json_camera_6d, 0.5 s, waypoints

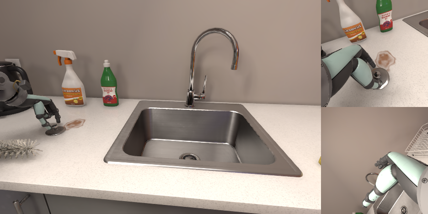R 286 -208 162, -63 -27 73, 78 -23 58, 96, tips 15 -12 123, 21 106 124, 4 106 125, -13 107 122. L -393 59 648, 31 88 36, 2 37 -93, 26, tips 15 -17 124, 15 -73 125, 6 -44 75, -10 -40 66. Camera 1243, 0 -93 -38
{"right": {"position": [0.286, -0.208, 0.162], "rotation": [-0.014, -0.936, -0.353, 0.778, -0.232, 0.584], "gripper": 0.096, "thumb": [0.015, -0.012, 0.123], "index": [0.021, 0.106, 0.124], "middle": [0.004, 0.106, 0.125], "ring": [-0.013, 0.107, 0.122]}, "left": {"position": [-0.393, 0.059, 0.648], "rotation": [0.951, -0.294, -0.095, 0.023, 0.374, -0.927], "gripper": 0.026, "thumb": [0.015, -0.017, 0.124], "index": [0.015, -0.073, 0.125], "middle": [0.006, -0.044, 0.075], "ring": [-0.010, -0.040, 0.066]}}

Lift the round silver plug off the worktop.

{"right": {"position": [0.286, -0.208, 0.162], "rotation": [-0.014, -0.935, -0.354, 0.778, -0.233, 0.584], "gripper": 0.096, "thumb": [0.015, -0.012, 0.123], "index": [0.021, 0.106, 0.124], "middle": [0.004, 0.106, 0.125], "ring": [-0.013, 0.107, 0.122]}, "left": {"position": [-0.391, 0.068, 0.651], "rotation": [0.951, -0.295, -0.094, 0.025, 0.374, -0.927], "gripper": 0.016, "thumb": [0.015, -0.025, 0.124], "index": [0.015, -0.066, 0.125], "middle": [0.006, -0.044, 0.075], "ring": [-0.010, -0.040, 0.067]}}
